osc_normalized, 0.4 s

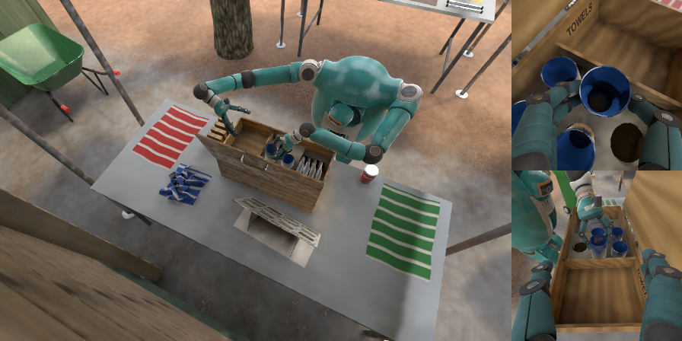R 391 -445 368, 1 85 -52, 100 0 1, 126, tips 0 -75 146, 12 74 147, -12 74 147. L 406 -269 233, 28 -59 -76, -90 -43 1, 56, tips 0 47 145, 12 -27 147, -12 -26 146. Base. Camera 1111 5 1382, -43 -23 -87, -42 91 -3

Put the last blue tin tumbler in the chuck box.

[0.000, 0.000, 0.000, 0.000, 0.000, 0.000, -1.00, 0.000, 0.000, 0.000, 0.000, 0.000, 0.000, 0.000, 0.000, 0.000, -0.002, 0.000, -0.094, 0.000, 0.000, 0.000, 0.35, 0.000, 0.000, 0.000, 0.000, 0.000, 0.000, 0.000, 0.000, 0.000, 0.000, 0.000, 0.000]
